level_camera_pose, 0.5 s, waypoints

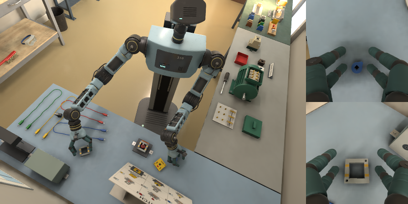R -303 1063 303, 24 71 -67, -94 0 -33, 72, tips 19 -44 131, 19 44 131, -19 44 131, -19 -44 131. L 263 1082 264, 41 85 -35, -65 0 -76, 39, tips 19 28 131, 19 -27 131, -19 -27 131, -19 27 131. Base. Camera 1119, 9 85 52, 99 -10 0
R424766326524571433406500467072t500500500i500500500m500500500r500500500 L566771316541585465435500424039t500500500i500500500m500500500r500500500 B500500500

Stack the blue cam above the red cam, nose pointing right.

L566774316541585466435500424039
